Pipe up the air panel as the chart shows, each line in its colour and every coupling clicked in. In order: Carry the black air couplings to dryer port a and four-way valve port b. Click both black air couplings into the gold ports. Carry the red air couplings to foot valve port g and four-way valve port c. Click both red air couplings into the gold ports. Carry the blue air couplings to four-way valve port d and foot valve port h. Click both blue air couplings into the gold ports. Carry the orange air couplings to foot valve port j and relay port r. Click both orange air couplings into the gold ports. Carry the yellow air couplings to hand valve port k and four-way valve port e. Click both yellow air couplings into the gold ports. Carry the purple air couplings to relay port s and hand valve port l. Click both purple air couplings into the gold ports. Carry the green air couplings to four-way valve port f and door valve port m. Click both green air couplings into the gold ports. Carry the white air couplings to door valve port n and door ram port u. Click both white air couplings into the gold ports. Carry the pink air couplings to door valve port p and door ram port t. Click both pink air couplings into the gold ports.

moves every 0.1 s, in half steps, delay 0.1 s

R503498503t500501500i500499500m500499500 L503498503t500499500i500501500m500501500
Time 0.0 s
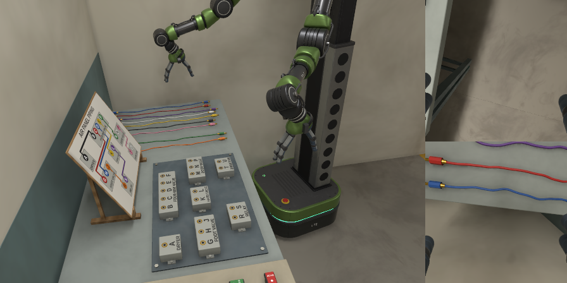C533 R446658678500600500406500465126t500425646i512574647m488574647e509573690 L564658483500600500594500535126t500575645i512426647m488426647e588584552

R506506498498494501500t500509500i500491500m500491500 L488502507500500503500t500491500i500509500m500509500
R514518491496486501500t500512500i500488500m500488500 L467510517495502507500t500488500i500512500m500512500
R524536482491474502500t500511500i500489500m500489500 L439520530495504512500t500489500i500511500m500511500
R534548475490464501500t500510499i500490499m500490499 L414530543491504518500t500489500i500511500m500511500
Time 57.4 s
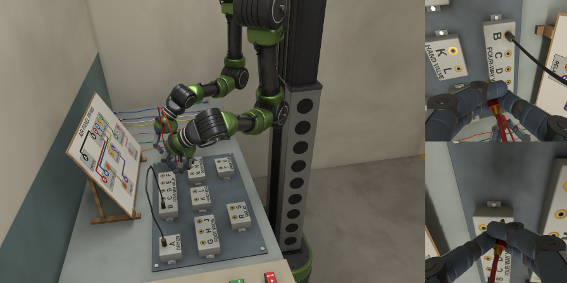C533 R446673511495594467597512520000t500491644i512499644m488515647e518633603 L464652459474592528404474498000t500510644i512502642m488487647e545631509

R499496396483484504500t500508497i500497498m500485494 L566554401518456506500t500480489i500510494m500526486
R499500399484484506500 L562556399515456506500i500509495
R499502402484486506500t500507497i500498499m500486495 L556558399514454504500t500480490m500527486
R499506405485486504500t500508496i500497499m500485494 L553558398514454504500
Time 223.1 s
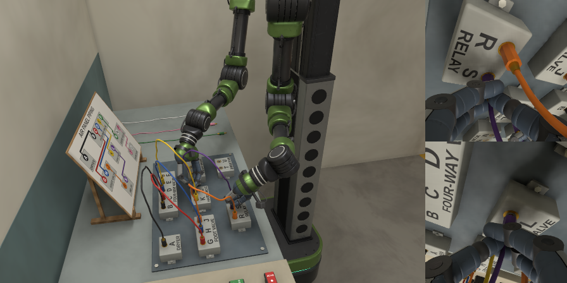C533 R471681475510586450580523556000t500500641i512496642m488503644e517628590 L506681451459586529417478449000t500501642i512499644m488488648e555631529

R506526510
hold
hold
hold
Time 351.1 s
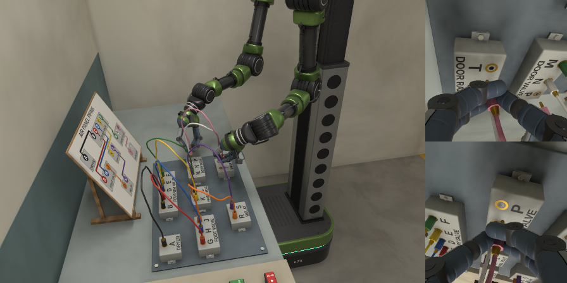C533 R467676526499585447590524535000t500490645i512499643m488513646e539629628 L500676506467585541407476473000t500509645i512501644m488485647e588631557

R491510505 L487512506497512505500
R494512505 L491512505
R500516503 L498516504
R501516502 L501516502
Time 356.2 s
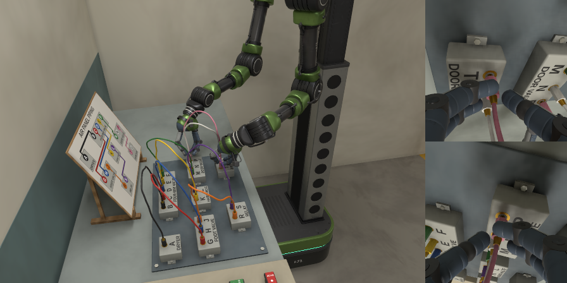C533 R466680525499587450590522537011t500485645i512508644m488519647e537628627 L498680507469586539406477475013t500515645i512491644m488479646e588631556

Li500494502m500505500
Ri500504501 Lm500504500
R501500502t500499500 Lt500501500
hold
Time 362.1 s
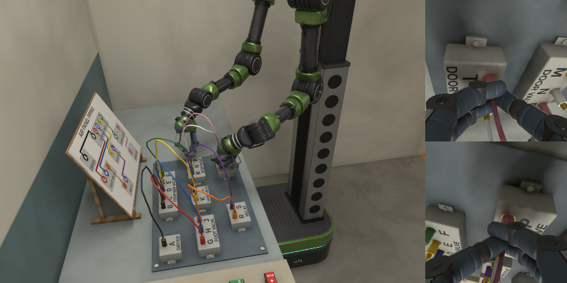C533 R464681525500586449590522537000t500503637i512500643m488511648e534626624 L498682508469586540406478474000t500508644i512502643m488493645e587632554

R493534501t500510496i500488494m500475488 L504526499
R493534501t500506499i500491496m500478491 L505526496t500481490i500506497m500516493
R490534501t500502501i500494497m500481492 L506526495
R491536502t500499503i500497499m500484494 L507526496t500479489i500506497m500516493
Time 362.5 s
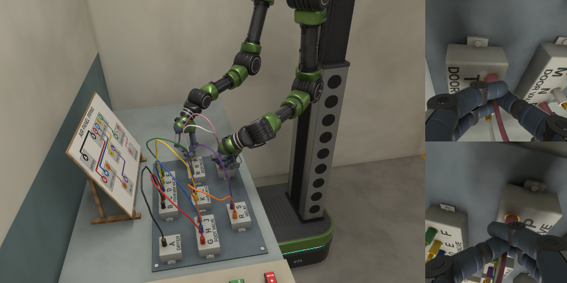C533 R463682524500586449590522537000t500505637i512500643m488510647e534626623 L498682508468586539406477474000t500509644i512503642m488494645e588631555

R494536505t500495505i500499500m500488496 L507526499t500478488i500507496m500517492
R497536505t500492506i500502501m500491497 L506526501
R500536503 L503524500t500477487i500507495m500517491
L502522499t500476486i500508495m500518491
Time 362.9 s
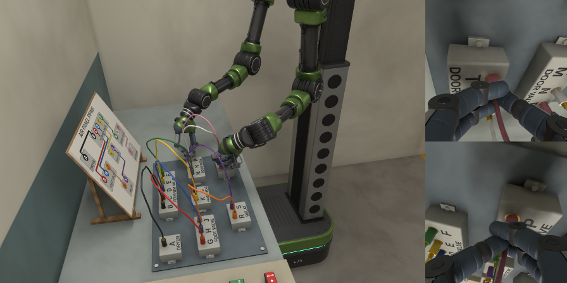C533 R463682524500586448590522536000t500503639i512502644m488510647e534626623 L499682508467586539406476474000t500509644i512503642m488495645e588631556

R497532503
R494532502t500497502i500502500 Lt500475485i500508495m500519490
R491530502t500500501i500502501m500492499
Rt500501499i500502501 Lt500473484i500509494m500520489
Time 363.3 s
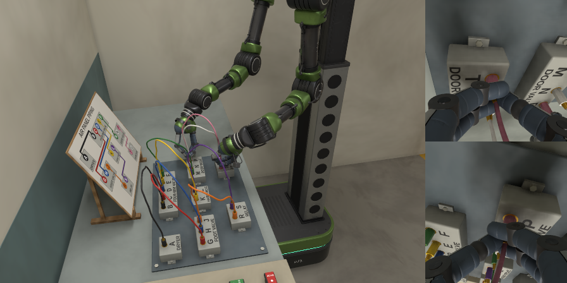C533 R464682524500586449590522537000t500498642i512500643m488508645e534626623 L499682508468586539406477474000t500509644i512504641m488495645e588631555

Rt500502499i500501501m500491498
Rt500503499i500500501m500490498 Lt500472483i500510493m500521488
Ri500499500
Rt500504498m500489497 Lt500471482i500511493m500522488
Rt500505498i500499500
R495526504t500505497i500498499m500489496 L504520499
R505520509t500506497 L503510500
R514514514i500497499m500488496 L503500503
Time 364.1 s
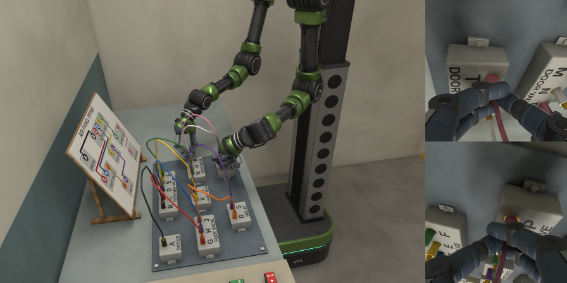C533 R464682524499586449590522537000t500499642i512499643m488506645e534626623 L499682508468586539406477474000t500509644i512505641m488495645e588631555

R516516513t500507496i500497499m500488496 L503498503
R516522510t500509496i500497499m500488496
R513524510t500510495m500488495
R515524511t500511494i500497498
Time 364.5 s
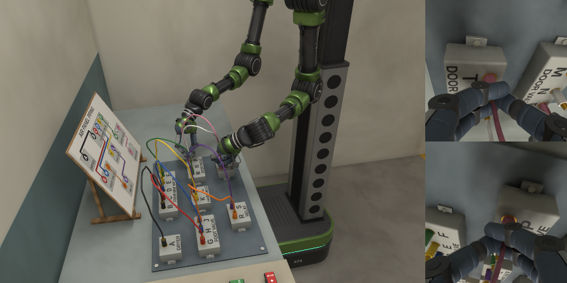C533 R464682524499586450590523537000t500498642i512497642m488504645e536627625 L498682508469587539406478474000t500506643i512504641m488496645e589631556

R512524514t500512494i500497498m500488495 L507498502
R510524515t500509496i500499499m500490496
R506524513t500506498i500502501m500494498
R505524512t500502500i500505502m500497499
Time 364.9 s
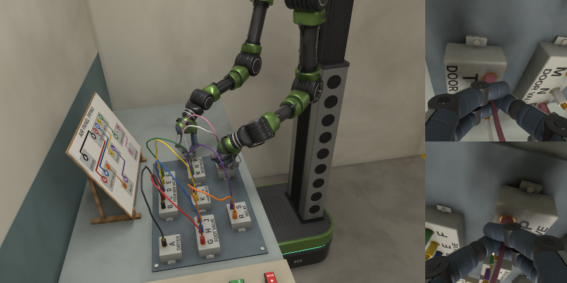C533 R465682524498586449590523536000t500497642i512496642m488503645e536627625 L498682508469587539406477474000t500506643i512504641m488497645e589631556

R506522510t500499501i500507503m500499500
R509520511
Ri500507503
hold
hold
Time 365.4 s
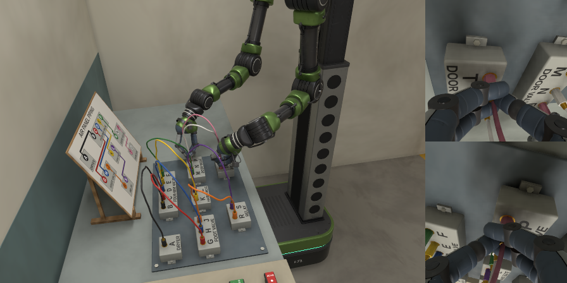C533 R465682524498586449590523536000t500496642i512497642m488503645e536627625 L498682508469587539406477474000t500506643i512504641m488497645e589631556

R507506505t500500501 L505496503t500475483
R504496502t500496502i500511504m500503501 L503494503t500483490i500503498m500512493
R504494502t500489503i500518505m500511502 Lt500500499i500489503m500497499
R506494501t500485503i500521505m500515502 L503494503t500513502i500478505m500485501
R507496502500500500500t500485503i500521504m500514501 Lt500516503i500478505m500484501
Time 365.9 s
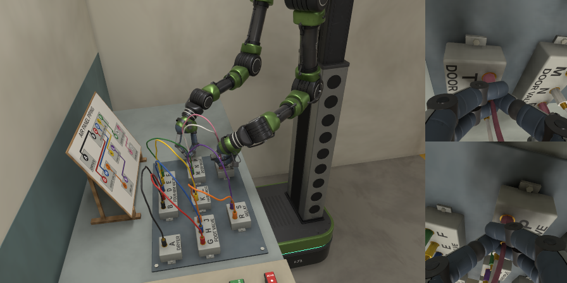C533 R465682524499587450590522537000t500495643i512499642m488506646e536627625 L498682508469587539406478474000t500506643i512503641m488495645e589631556

R511500504i500522505m500512501 Lt500513503i500477506m500484501
R513500503i500523505m500510500 L507500505i500478506m500491501
R513500503i500524506m500507500 L507502505i500478506m500498500
R509492508i500522505m500501500 L512496495i500477506m500502500
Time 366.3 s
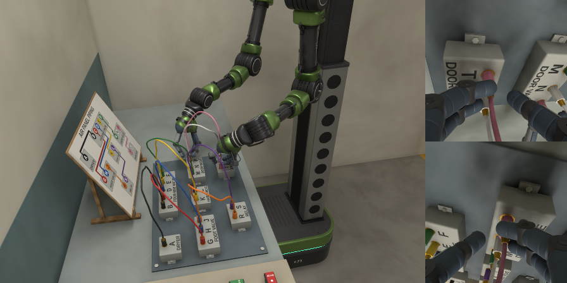C533 R465681525498587451590522537018t500480646i512511643m488521647e536627625 L498680508469587538406477474018t500520645i512491642m488479646e589631556

R506484523i500507502m500497500 L520490486i500479506
R503472550i500495499 L534470475i500501501
R502466574499502498500i500491499m500497500 L552460478500504497500i500509499
R500472599501512494500i500492499 L570456496505516491500i500511498
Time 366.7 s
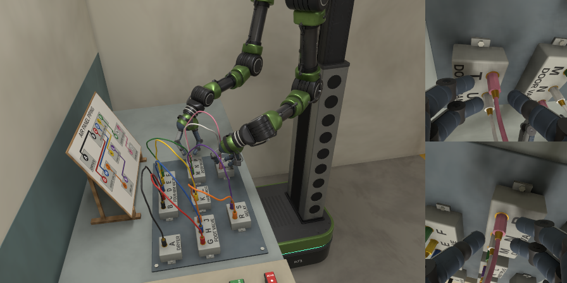C533 R466680527499587451590522537027t500480646i512527648m488521647e538628628 L500679506469587539406478474029t500521646i512470649m488480646e588631556

R501482614501522489500 L582458523509528482500
R500492625502528483500 L578464550510538478500
R501498632503532482500 L567466571512544474500
R502502636503534482500 L549470590512546474500
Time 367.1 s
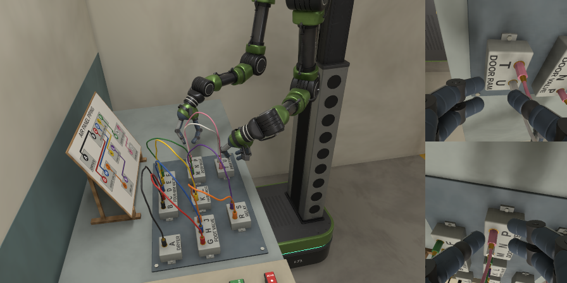C533 R466676544499587451594518528023t500480646i512520647m488519647e544631637 L512672507479587545402485484023t500521646i512480647m488481646e587631558

R504502642503536482500 L532470601511546475500
R505502647503538482500 L516474607509546480500
R506502651503540482500 L503478610506546482500
R508502653505542481500 L492484609502542490500
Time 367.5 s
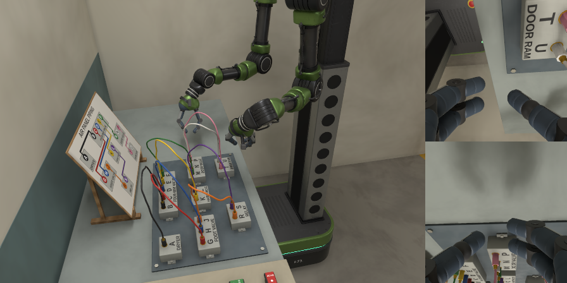C533 R466676566498588452599507510023t500480646i512520647m488519647e553633647 L518668522503586552400498509023t500521646i512480647m488481646e590631557

R509500654506542482500 L482492606499538498500
R512500654506544482500 L474498600498534510500
R513498653506544482500 L469502594495530519500
R516498653506546482500 L462506586495526528500
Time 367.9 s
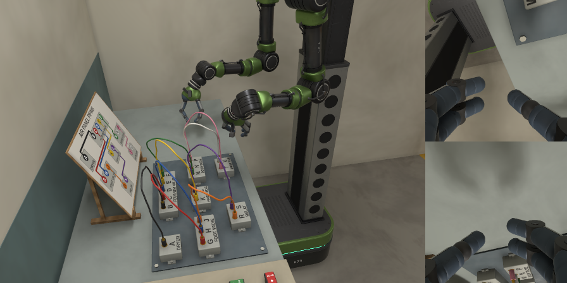C533 R467676590496589455599497487023t500480646i512520647m488519647e562633654 L516666539517585549405502531023t500521646i512480647m488481646e594631554

R518496652507546484500 L458510577494522536500
R519498651507546484500 L451512569495518541500
R519498648507546484500 L448512559495516544500
R518498634507542486500 L450512547495514541500
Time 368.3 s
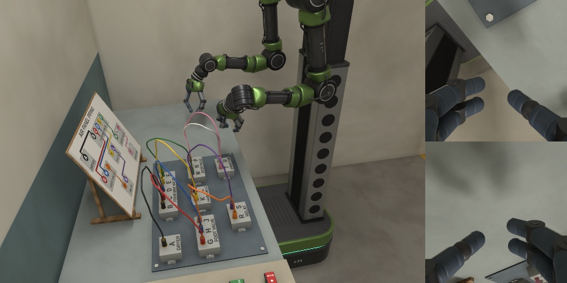C533 R469676615494591458592489462023t500480646i512520647m488519647e571632655 L509668552509589544411488544023t500521646i512480647m488481646e600630551

R516496612505536488500 L459510535495512535500
R511498582505526491500 L470506523496508527500
R508498556505518493500 L479504515497506518500
hold
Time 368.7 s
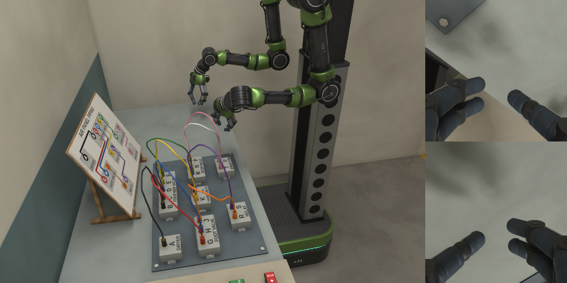C533 R472676634492592462581483444023t500480646i512520647m488519647e576631652 L502669558494591541418472551023t500521646i512480647m488481646e602629549

hold
hold
R501498502
hold
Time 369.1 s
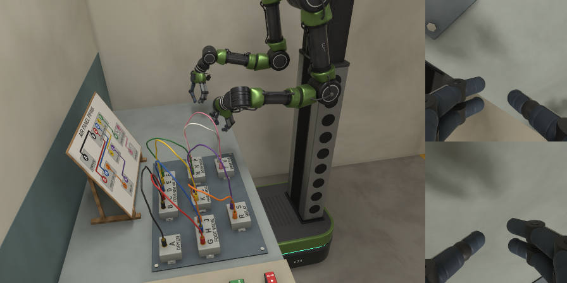C533 R472676638492593463578483440023t500480646i512520647m488519647e576631652 L500670559491591540420469552023t500521646i512480647m488481646e603629549

hold
hold
hold
R500500500
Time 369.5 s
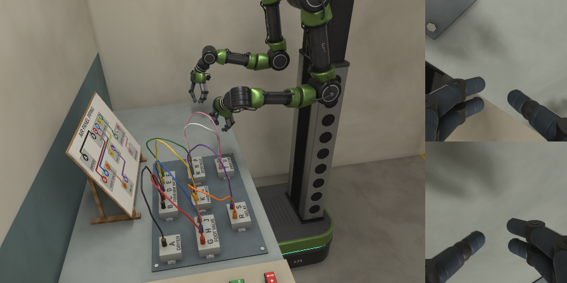C533 R472676638492593464578483440023t500480646i512520647m488519647e576631652 L500670559491591540420469552023t500521646i512480647m488481646e603629549

L502500499
hold
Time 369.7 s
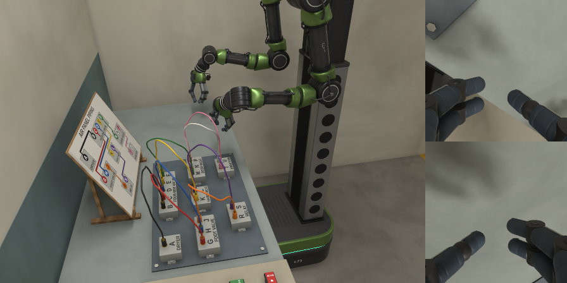C533 R472676638492593464578483440023t500480646i512520647m488519647e576631652 L500670559491591540420469552023t500521646i512480647m488481646e603629549

hold
R502500499
hold
hold
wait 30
done
